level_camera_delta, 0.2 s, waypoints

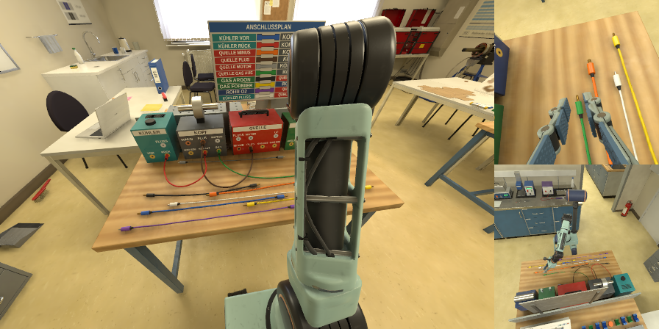R 322 435 552, 55 82 14, 24 0 -97, 25. Base. Head -9 41. Camera 546, 0 66 75, 100 0 0

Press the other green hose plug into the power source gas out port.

R504514499500500499500 E501500
